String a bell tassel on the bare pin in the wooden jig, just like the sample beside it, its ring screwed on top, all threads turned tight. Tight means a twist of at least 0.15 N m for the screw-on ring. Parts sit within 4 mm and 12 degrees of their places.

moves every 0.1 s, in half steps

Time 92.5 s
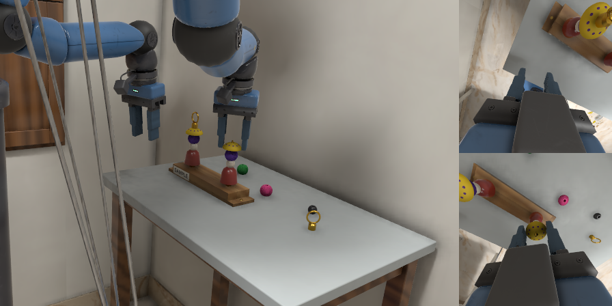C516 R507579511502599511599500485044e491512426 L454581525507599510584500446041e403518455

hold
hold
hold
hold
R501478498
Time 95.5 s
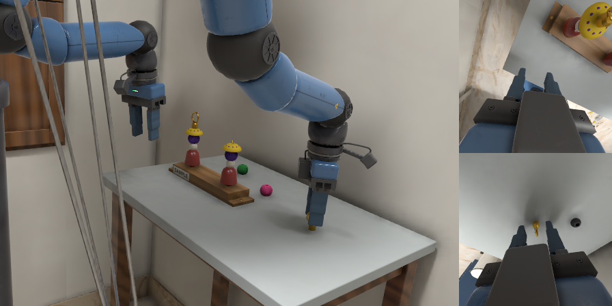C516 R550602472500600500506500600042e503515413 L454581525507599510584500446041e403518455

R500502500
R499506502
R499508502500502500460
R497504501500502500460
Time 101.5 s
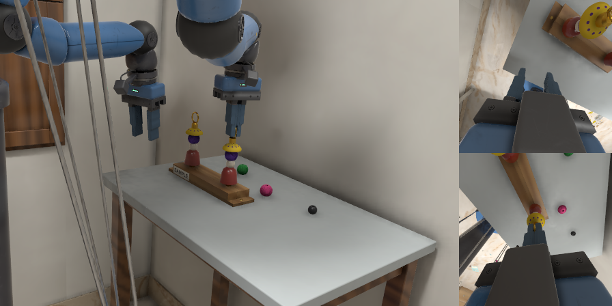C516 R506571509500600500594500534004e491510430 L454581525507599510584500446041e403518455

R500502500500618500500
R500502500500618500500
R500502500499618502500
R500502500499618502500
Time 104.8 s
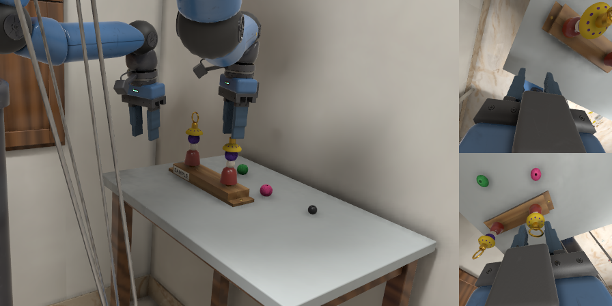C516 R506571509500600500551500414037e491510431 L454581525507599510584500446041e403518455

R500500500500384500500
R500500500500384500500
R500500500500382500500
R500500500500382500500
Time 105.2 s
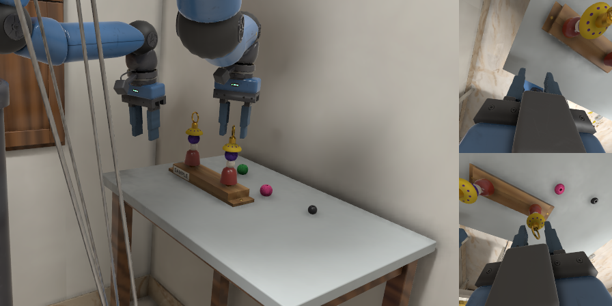C516 R506571509500600500599500485037e491510431 L454581525507599510584500446041e403518455

R498500499500384500500
R498498499500384500500
R500498500500384500500
R500500500500384500500
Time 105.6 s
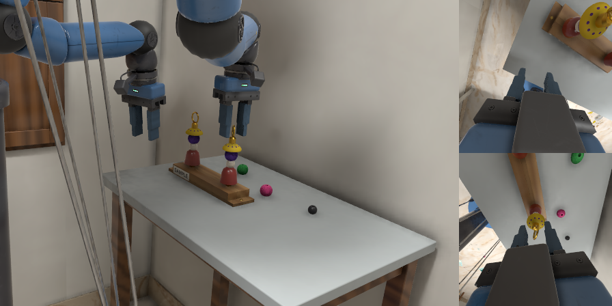C516 R506571509500600500575500567037e491510430 L454581525507599510584500446041e403518455

R500500500500384500500
R500500500500384500500
R500500500500384500500
R500500500500384500500
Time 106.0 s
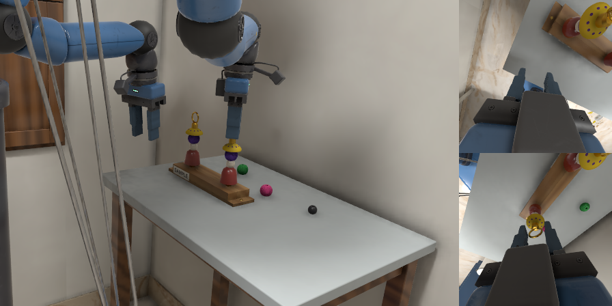C516 R506571509500600500496500600037e491510431 L454581525507599510584500446041e403518455

R500498500500382500500
R501498498500384500464
R500500500500384500500
R500500500500392500500
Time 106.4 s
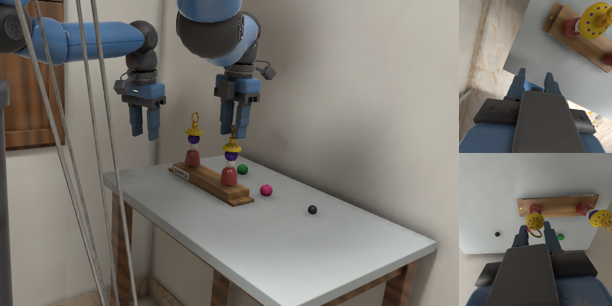C516 R506571509500600500421500561027e491510431 L454581525507599510584500446041e403518455

R500498500502432501500
hold
R500500500500496500500
hold
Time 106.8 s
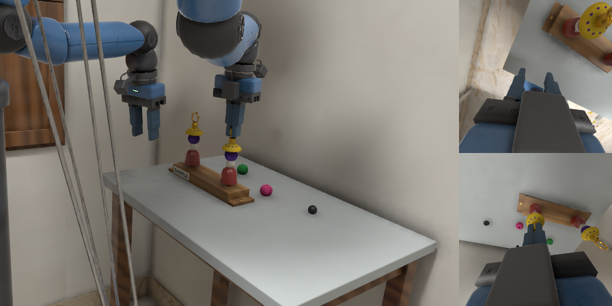C516 R506571509500600500410500544004e491510431 L454581525507599510584500446041e403518455

hold
hold
R498500499500550500500
R499500497500598500500
R500500500500614500500
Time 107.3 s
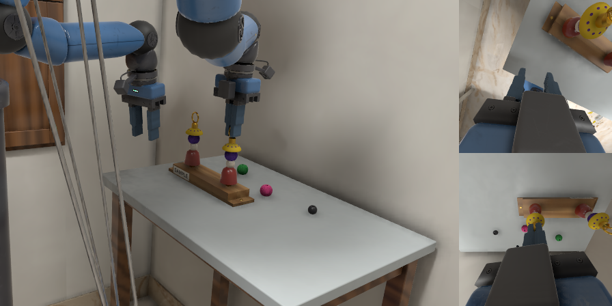C516 R506571509500600500432500573004e491510430 L454581525507599510584500446041e403518455

R500500500499616502500
R500500500499618502500
R498500499500616500500
R498500499500616500500
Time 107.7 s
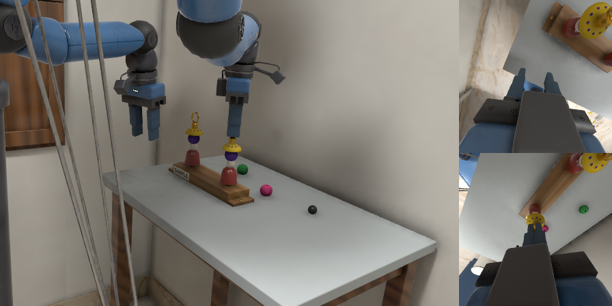C516 R506571509500600500512500599004e491510430 L454581525507599510584500446041e403518455

R498500499500616500500
R500500500499618502500
R500500500499618502500
R500500500500616500500
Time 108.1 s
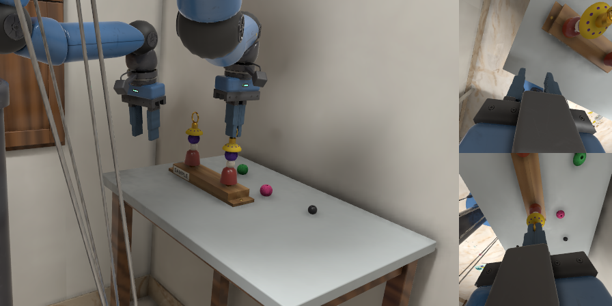C516 R506571509500600500585500553004e491510431 L454581525507599510584500446041e403518455

R500500500500616500500
R500500500500616500500
R500500500500616500500
R500500500500616500500
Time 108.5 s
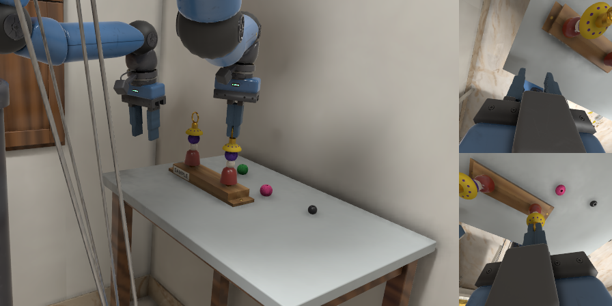C516 R506571509500600500595500469004e491510431 L454581525507599510584500446041e403518455

R500500500500616500500
R500500500500616500500
R500500500500616500500
R500500500500616500500
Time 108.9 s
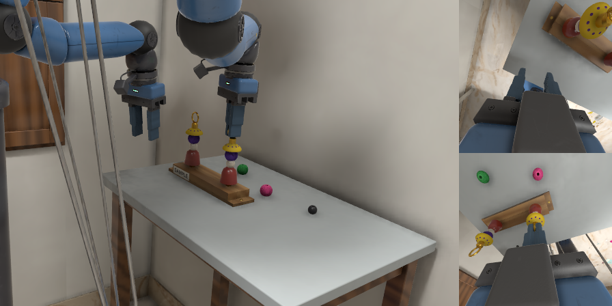C516 R506571509500600500537500407004e491510431 L454581525507599510584500446041e403518455

R500500500500618500500
R500500500500618500500
R500500500500616500500
R500500500500616500500
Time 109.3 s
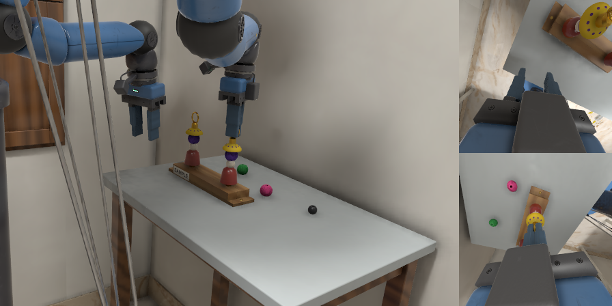C516 R506571509500600500452500412004e491510431 L454581525507599510584500446041e403518455

R500500500500616500500
R500500500500616500500
R498500499500608500532
R498500499500568500500
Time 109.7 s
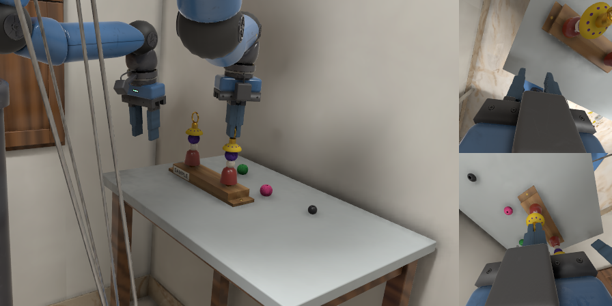C516 R506571509500600500402500479004e491510430 L454581525507599510584500446041e403518455

R500500500500524500500
hold
R500500500500500500500
hold
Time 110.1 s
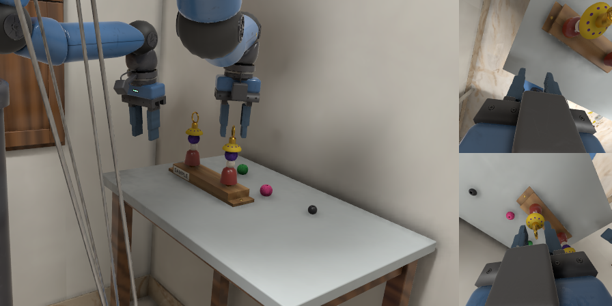C516 R506571509500600500401500490036e491510430 L454581525507599510584500446041e403518455

hold
hold
R500498500500452500500
R500498500500402500500
R500498500500384500500
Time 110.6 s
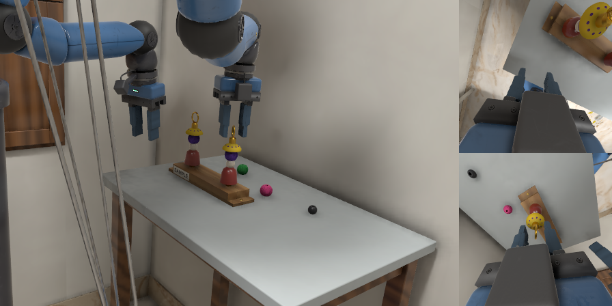C516 R506571509500600500411500455036e491510430 L454581525507599510584500446041e403518455

R500500500500384500500
R500500500500384500500
R500500500500384500500
R500500500500384500500
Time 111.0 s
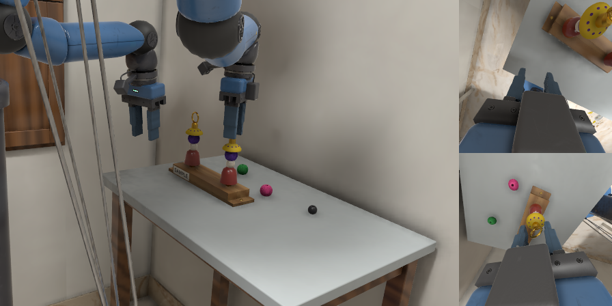C516 R506571509500600500477500403036e491510431 L454581525507599510584500446041e403518455

R498500499500384500500
R499498497499384502500
R501498498499384502500
R502500501500384500500
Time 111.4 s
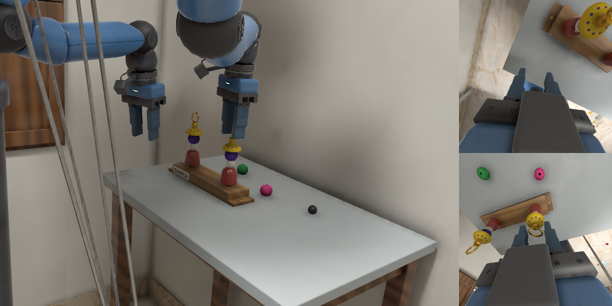C516 R506571509500600500560500420036e491510431 L454581525507599510584500446041e403518455

R500500500500382500500
R498500499500384500500
R500500500502384501500
R500500500502384501500
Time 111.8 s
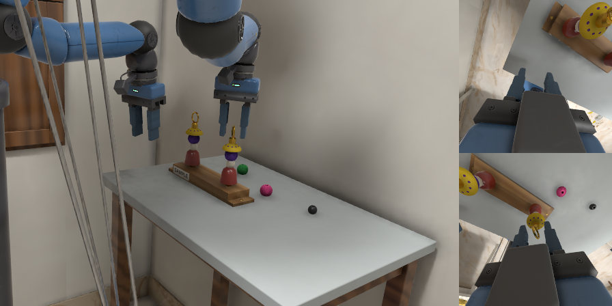C516 R506571509500600500600500496036e491510430 L454581525507599510584500446041e403518455

R500498500500384500500
R500500500500384500500
R500500500500384500500
R500500500500384500500
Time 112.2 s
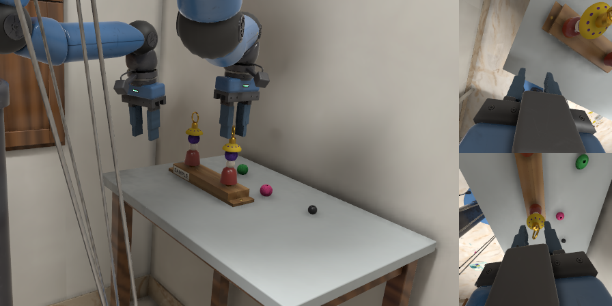C516 R506572509500600500567500574036e491510431 L454581525507599510584500446041e403518455

R500498500500384500500
R500498500500384500500
R500498500502384501500
R500500500502382501500
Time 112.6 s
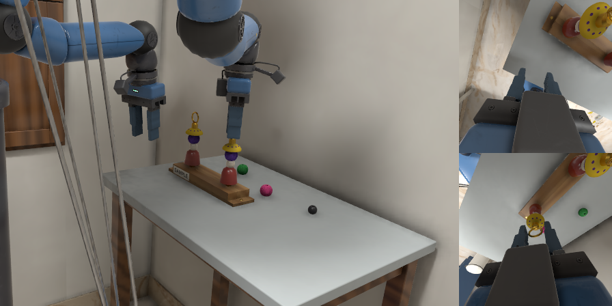C516 R506571509500600500485500599036e491510431 L454581525507599510584500446041e403518455

R500500500500384500464
R498500499500384500500
R500500500502392501500
R500500500502432501500
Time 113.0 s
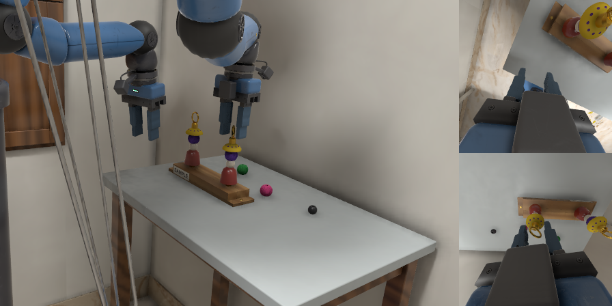C516 R506571509500600500416500554036e491510431 L454581525507599510584500446041e403518455

R501500498500476500500
hold
hold
hold
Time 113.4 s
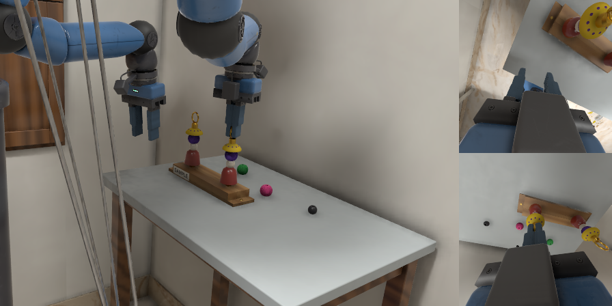C516 R506571509500600500410500544004e491510431 L454581525507599510584500446041e403518455

hold
R498500499500548500500
R497500501500598500500
R497500501500616500500
